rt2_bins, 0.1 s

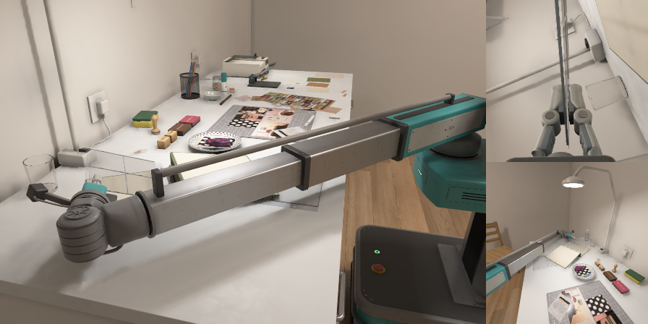R 851 635 833, 47 -88 -4, 29 20 -93, 1. Camera 381 1228 1200, 24 -87 -42, -96 -26 0

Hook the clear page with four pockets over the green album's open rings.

0 128 128 122 128 128 128 255
